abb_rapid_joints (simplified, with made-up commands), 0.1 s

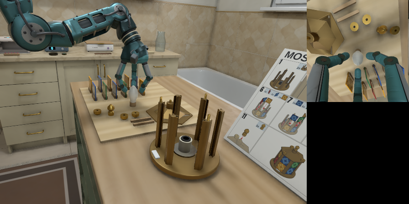R joints 7 10 99 -35 -90 -121, 451 -111 83, -1 0 -100, -31 95 1, 50, tips 0 -33 152, 28 16 152, -29 17 152. Torso joints 812. Base. Camera -7 -637 324, 68 63 -39, 70 -71 7
MoveAbsJ [7.2,10.1,98.8,-35.3,-89.5,-121.5], v10, fine, tool0;
g_MoveTo 49.6;
Set_thumb [0.0,-33.3,152.0];
Set_index [28.3,16.4,152.1];
Set_middle [-28.8,16.6,152.2];
Set_torso [812.1];
Set_base [0.0,0.0,0.0];

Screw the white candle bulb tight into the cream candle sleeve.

MoveAbsJ [7.1,9.7,96.4,-35.4,-87.2,-119.8], v100, fine, tool0;
g_MoveTo 50.3;
Set_thumb [0.0,-32.5,152.2];
Set_index [29.1,16.7,152.1];
Set_middle [-28.8,16.7,152.1];
